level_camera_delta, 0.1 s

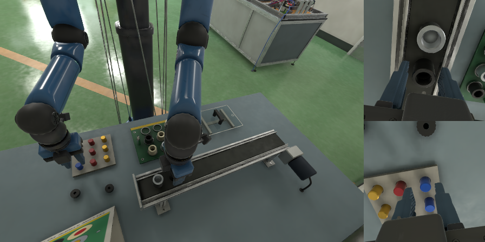R -297 550 249, 0 100 0, -92 0 -39, 32. L 35 497 203, 0 100 0, -39 0 92, 46. Base. Camera 614, 9 76 64, 99 -12 0

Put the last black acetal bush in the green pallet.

R500500500 L500500500500500500460 B500500500
